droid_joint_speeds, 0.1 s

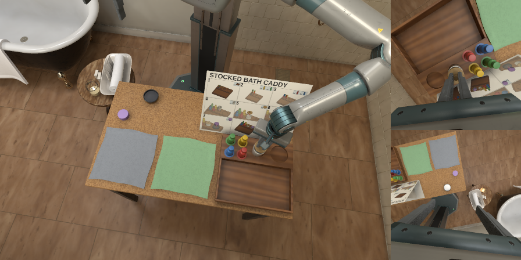R joints 114 44 -84 134 -62 94 -88, 390 -175 1302, 0 0 -100, 0 -100 0, 128. L joints 78 81 -114 117 70 -60 43, 398 488 914, 0 0 -100, 1 -100 0, 14. Torso joints 870. Base. Camera 824 390 1858, -34 -17 -92, -49 87 2

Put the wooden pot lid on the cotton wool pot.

[0.00, 0.00, 0.00, 0.00, 0.00, 0.00, 0.00, 0.00, -0.08, -0.06, -0.02, -0.06, -0.06, 0.09, 0.04, 1.00, 0.000, 0.000, 0.000, 0.00]
